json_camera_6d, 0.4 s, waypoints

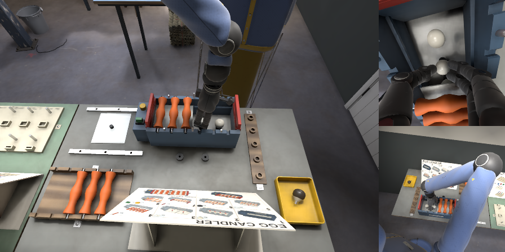R 57 -30 830, -9 53 85, -31 79 -53, 23, tips 0 -23 177, 15 22 178, -15 22 178. Base. Camera 1570, -2 -56 -83
{"arm": {"position": [0.057, -0.030, 0.830], "rotation": [0.946, 0.311, -0.090, -0.310, 0.792, -0.527], "gripper": 0.023, "thumb": [0.000, -0.023, 0.177], "index": [0.015, 0.022, 0.178], "middle": [-0.015, 0.022, 0.178]}, "base": [0.000, 0.000, 0.000]}

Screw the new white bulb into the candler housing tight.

{"arm": {"position": [0.058, -0.030, 0.832], "rotation": [0.916, 0.385, -0.116, -0.385, 0.757, -0.528], "gripper": 0.005, "thumb": [0.000, -0.018, 0.175], "index": [0.015, 0.018, 0.177], "middle": [-0.015, 0.017, 0.177]}, "base": [0.000, 0.000, 0.000]}
